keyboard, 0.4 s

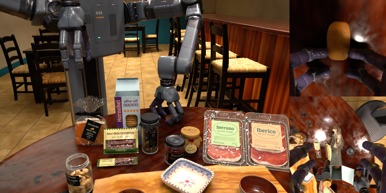R -236 175 797, 0 100 0, -4 0 100, 109, tips 22 -64 176, 22 64 176, -22 64 176, -22 -64 176. L 91 502 962, 0 100 0, 67 0 -74, 36, tips 22 28 155, 22 -27 155, -22 -24 154, -22 24 154. Camera 500, -1 37 93, 100 2 0

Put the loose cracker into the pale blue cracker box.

L> r20 x15 thumb 0 -1 0 index 0 1 0 ring 0 -2 0
